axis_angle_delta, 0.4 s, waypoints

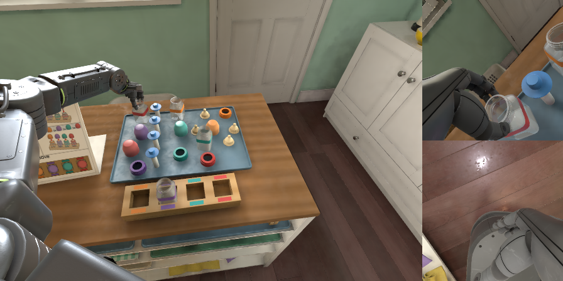R 181 -241 402, 47 68 -56, -40 -40 -83, 81, tips 13 -10 103, 18 89 104, 3 90 105, -11 90 102, -24 88 86. L 620 539 860, 0 0 -100, -94 -34 0, 36, tips 13 -14 104, 20 -63 105, 5 -63 105, -8 -34 53, -17 -33 48. Base. Head 22 48. Camera 126 31 1365, 62 25 -74, 38 -93 0

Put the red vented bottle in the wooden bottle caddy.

right position: 0.0 0.0 0.1; rotation: -1.00 0.03 0.04 0.4; thumb: 0.0 0.0 0.0; index: 0.0 0.0 0.0
left position: -3.9 -3.7 8.0; rotation: 0.00 0.00 -1.00 12.3; gripper: 2.1; thumb: 0.2 -1.7 -0.3; index: -0.1 1.1 -0.2; middle: 0.0 1.0 -0.2; ring: 0.0 0.0 -0.2; little: 0.0 0.0 -0.3
base: 0.1 0.0 0.0
head: 0.1 0.0
